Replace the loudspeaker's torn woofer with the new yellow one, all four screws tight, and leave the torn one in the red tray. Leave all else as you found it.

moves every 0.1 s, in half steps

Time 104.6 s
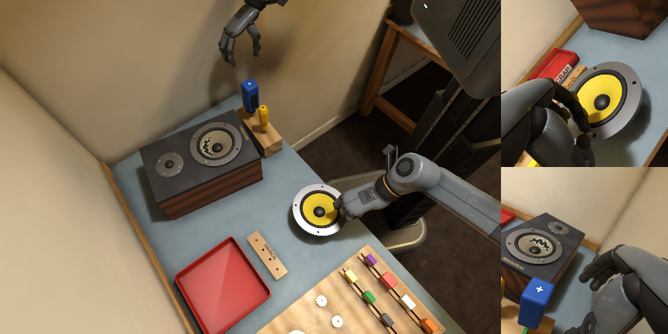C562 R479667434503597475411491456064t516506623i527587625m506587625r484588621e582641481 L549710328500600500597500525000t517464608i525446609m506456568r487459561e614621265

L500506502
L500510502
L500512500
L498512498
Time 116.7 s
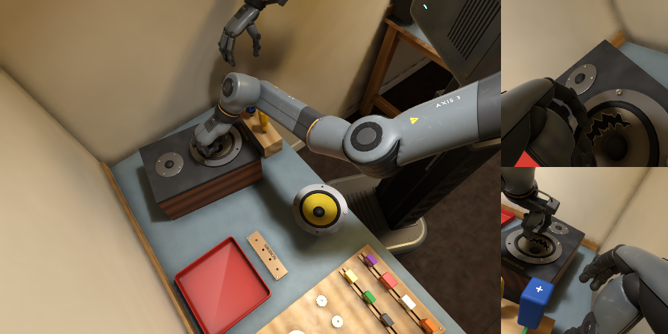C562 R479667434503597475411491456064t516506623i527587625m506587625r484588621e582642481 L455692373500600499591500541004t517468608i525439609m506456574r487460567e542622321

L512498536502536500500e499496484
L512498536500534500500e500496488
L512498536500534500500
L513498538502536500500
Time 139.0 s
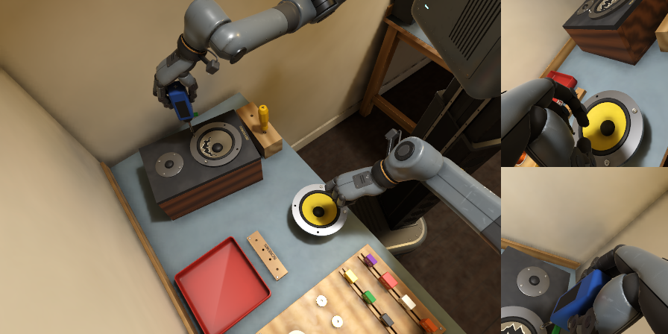C562 R442651380499600500401499484036t517523623i526575625m506576625r486568621e529633442 L544695332500600500599500512004t517468607i525439609m506456575r487459567e598608259

hold
hold
hold
hold
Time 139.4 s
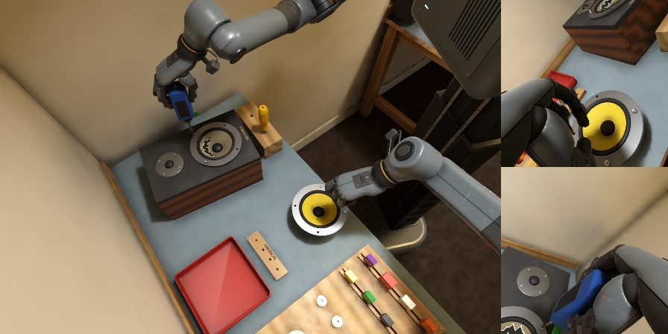C562 R442651380499600500401499484036t517523623i526575625m506576625r486568621e529633442 L544695332500600500599500511004t517468607i525439609m506456575r487459567e598608259

hold
R498516502
R498510502
R498500502
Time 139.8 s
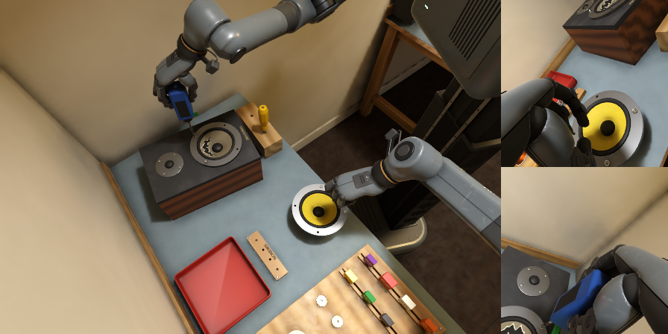C562 R442651381499600500401499484036t517523623i526575625m506576625r486568621e529633442 L544695332500600500599500511004t517468607i525439609m506456575r487459567e598608259

R498490502
R498480502
R500474500
R504482499
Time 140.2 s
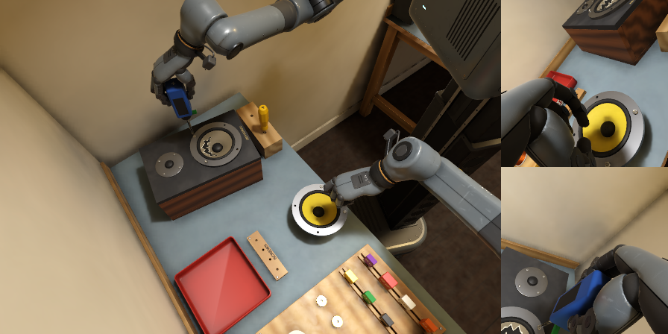C562 R441648381500600500401500484036t517523623i526575625m506576625r486568621e528632442 L543696332500600500599500511004t517468607i525439609m506456575r487459567e598608259

hold
hold
hold
R507494507500498500500
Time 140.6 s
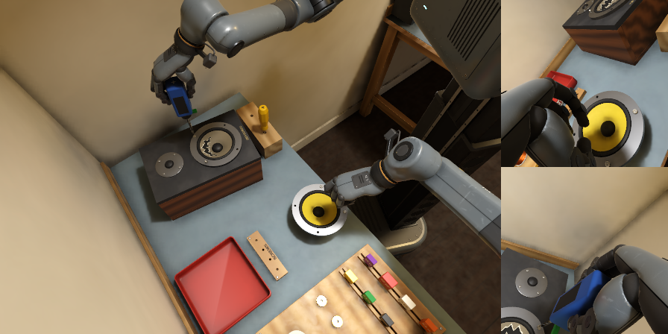C562 R441647381500600500401500484036t517523623i526575625m506576625r486568621e528632442 L543696332500600500599500512004t517468607i525439609m506456575r487459567e598608259

R521488517500496500500
R543486535500490500500
R564490552500484500500t505530490
R576494566500482500500
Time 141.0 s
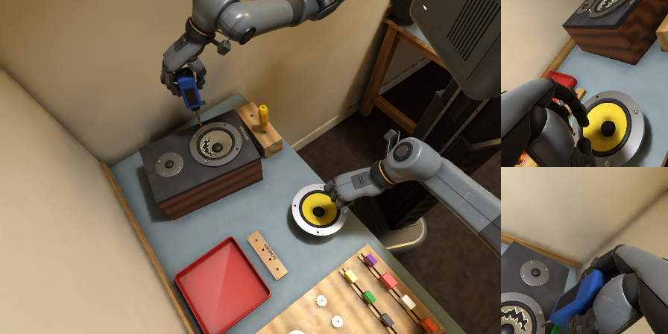C562 R450646388500600500403500477036t517523623i526575625m506576625r486568621e534636449 L543696332500600500599500512004t517468607i525439609m506456575r487459567e598608259

R581496571500480498500
R581502569500480498500
R581510567500480498500
R573528561502482500500
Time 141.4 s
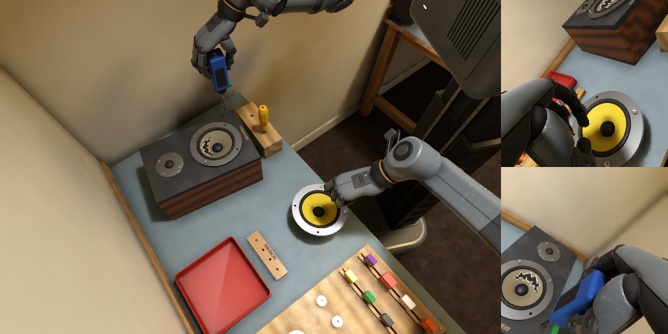C562 R467646403500600499407499463036t517523623i526575625m506576625r486568621e549641464 L543696332500600500599500511004t517468607i525439609m506456575r487459567e598608259

R564548554502484500500
R557568549500486498500
R552578544500488498500
R540572534502490498500
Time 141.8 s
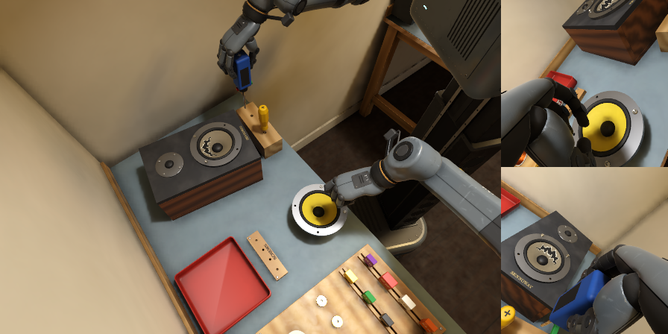C562 R480660414500600500412500453036t517523623i526575625m506576625r486568621e569644475 L543696332500600500599500511004t517468607i525439609m506456575r487459567e598608259

R528562524502492500500
R516544513500496500500
R507522505
R500506500
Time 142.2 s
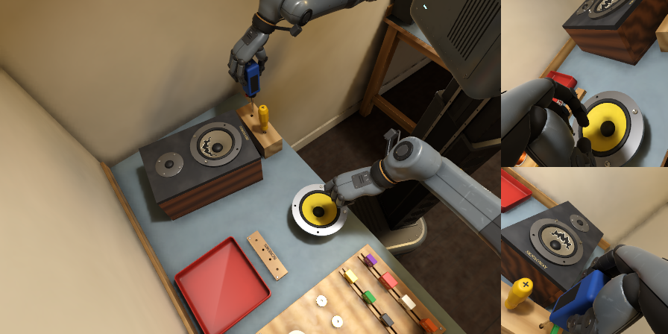C562 R484670417500600500414500450036t518523623i526575625m506576625r486568621e577644477 L543696332500600500599500511004t517468607i525439609m506456575r487459567e598608259

hold
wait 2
R502498500
hold
R500500500
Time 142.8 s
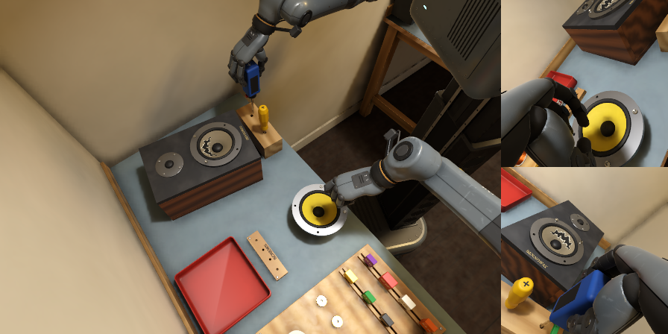C562 R484671417500600500414500450036t518523623i526575625m506576625r486568621e577644477 L543696332500600500599500512004t517468607i525439609m506456575r487459567e598608259

R496504501
R496514501
R498522500
R500530500
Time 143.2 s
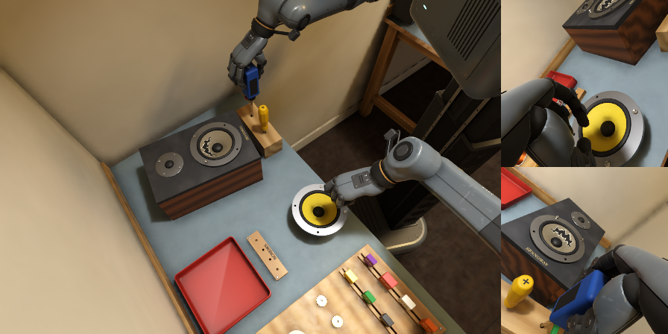C562 R483674417500600500414500450036t518523623i526575625m506576625r486568621e577645477 L543696332500600500599500512004t517468607i525439609m506456575r487459567e598608259

R500536500
R502544500
R502546500
R502542500
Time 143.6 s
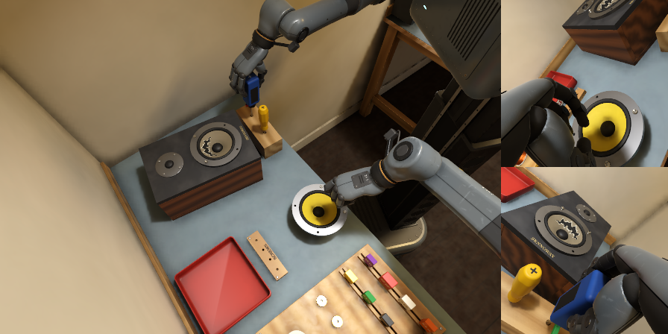C562 R483683417500600500414500450036t518523623i526575625m506576625r486568621e580646475 L543696332500600500599500512004t517468607i525439609m506456575r487459567e598608259

R500534502
R502522502
R502514500t502523493i499485497m500491497
Rt501508498i500495499m500497499
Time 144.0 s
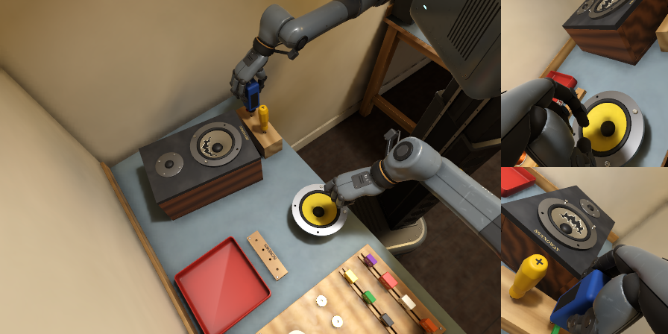C562 R483688417499600500414499450036t517523623i526575625m506576625r486568621e580646475 L543696332500600500599500512004t517468607i525439609m506456575r487459567e598608259

Rt500499500i500501500m500501500
Rt500499500i500501500m500501500r500502500
Rt500498500i500501500m500501500r500503500
Rt500498500i500502500m500502500r500504500
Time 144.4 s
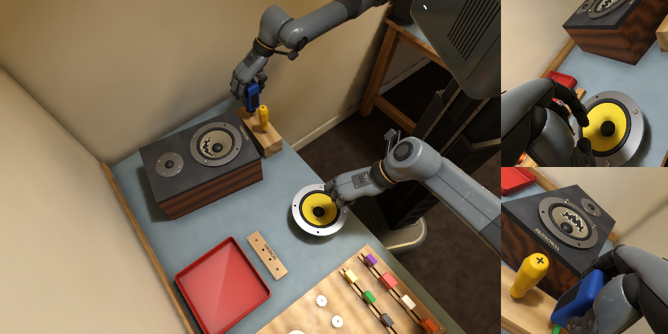C562 R483689417500600500414500450041t517521623i526577625m506578625r485570621e580646474 L543696332500600500599500512004t517468607i525439609m506456575r487459567e598608259

Rt500493500i500505500m500505500r499508500
Rt500487500i501511500m500512500r499513500
Rt500487501i501513500m500514500r499513500
Rt500491500i501507500m500507500r499510500
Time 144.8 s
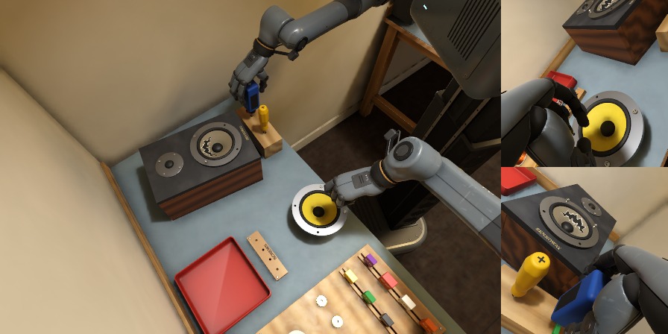C562 R483689417500600500414500450057t517513623i527585625m506586625r484580621e580647474 L543696332500600500599500511004t517468607i525439609m506456575r487459567e598608259

Ri500500499m500499500
Ri500497500m500495500
Rr500501500
hold
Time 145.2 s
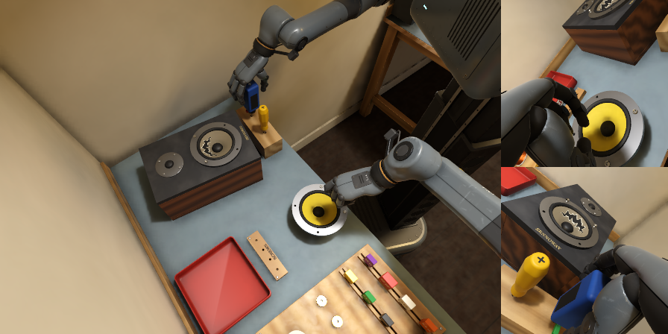C562 R483689417500600500414500450065t517507623i527588624m506588625r484587621e580646475 L543696332500600500599500511004t517468607i525439609m506456575r487459567e598608259

hold
R500490500 L485498505500502500500e482498503
R502478500 L467496510500504500500
R500460500 L440494518500506500500
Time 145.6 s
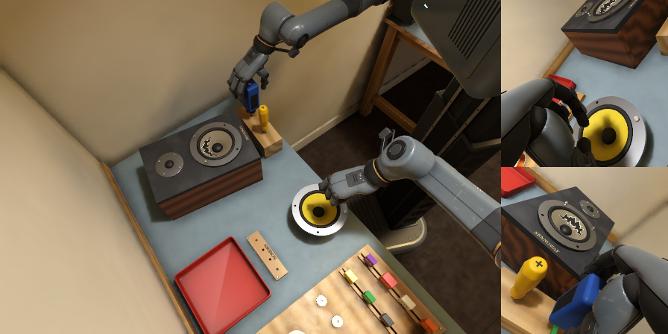C562 R484686417500600500414500450065t517506623i527587625m506587625r484587621e580646475 L539695333500600500600500510004t517468607i525439609m506456575r487459567e595608259

R498444502 L417492524500508500500
R495436509496500499500 L403488529500508500500
R493438519491502497500 L400488529500508500500e429508524
R490450536486504498500 L398488530500508500500e425504527
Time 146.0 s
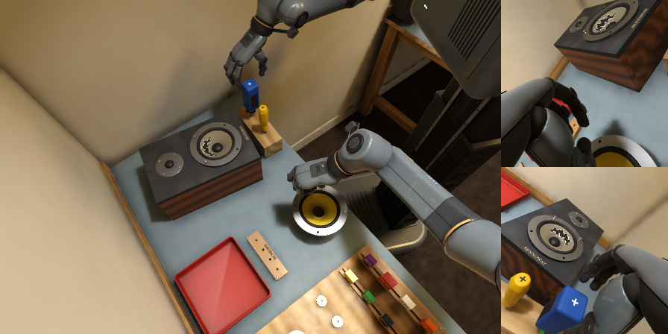C562 R482672420500600495413498451065t517506623i527587625m506587625r484587621e578644478 L517693339500600500600500503004t517468607i525439609m506456575r487459567e581611264

R486466551479504497500 L400488529500510500500e430502530
R484476560475506496500 L400488531500510500500e435502533
R484482560475506496500 L401488529500508502500e437500537
R488488547481504497500 L400488529500508502500e438498541
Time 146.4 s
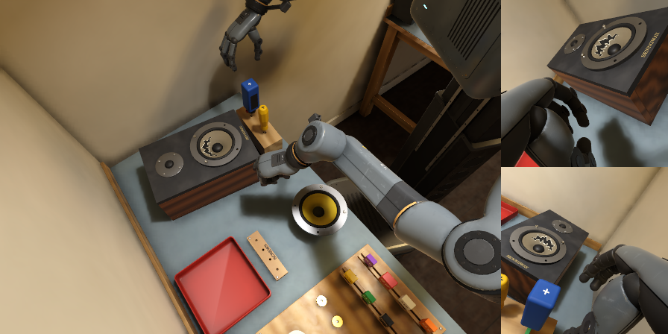C562 R479668432502598478411492455065t517506623i527587625m506587625r484587621e581641482 L495691346500600500600500496004t517468607i525439609m506456575r487459567e566611271

R493492528489502498500 L400490529500510500500e439496545
R496496513496502499500 L399490527500510500500e441494547
R500500502 L401488527500508502500e444492550
L401488529500508502500
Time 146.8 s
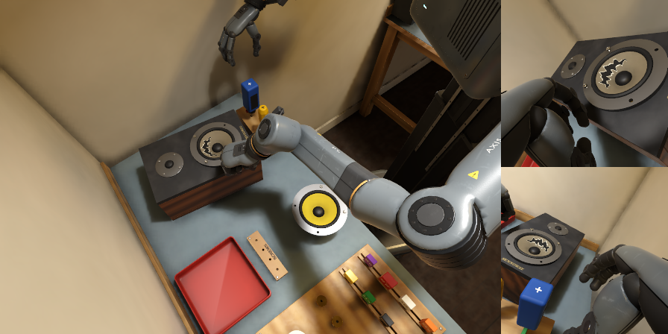C562 R479667434503597475411491456065t517506623i527587625m506587625r484587621e582641483 L473689353501600500599499489004t517468607i525439609m506456575r487459567e553610282

L401490529500508502500
L405492526500508500500
L413494525500508500500
L434506519500506502500
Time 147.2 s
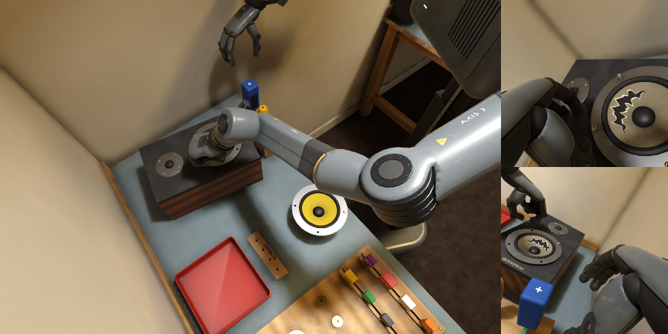C562 R479667434503597475411491456065t517506623i527587625m506587625r484587621e582640483 L453688359501600500599499483004t517468607i525439609m506456575r487459567e542608297

R500500500 L461518511500504502500e483504542
L484520503
L496516499
hold
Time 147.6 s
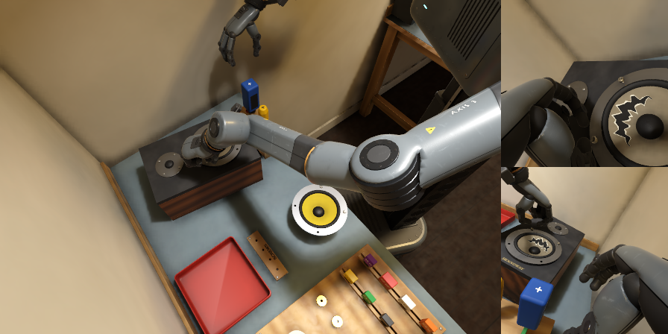C562 R479667434503597475411491456065t517506623i527587625m506587625r484587621e582641483 L449691360500600500598499482004t517468607i525439609m506456575r487459567e540610303

L502504500
hold
hold
L502506500
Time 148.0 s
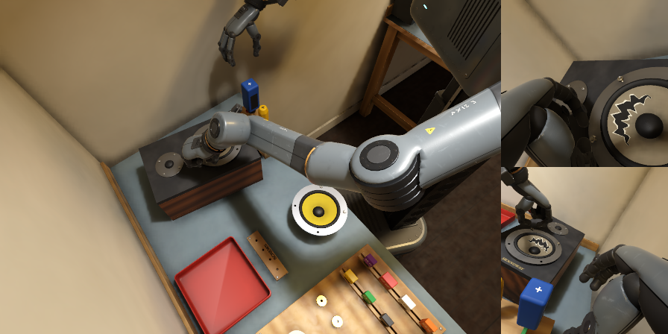C562 R479667434503597475411491456065t517506623i527587625m506587625r484587621e582641483 L449692360500600500598500482004t517468607i525439609m506456575r487459567e540610303

L502512498
L502516498
L502518500
L502514502
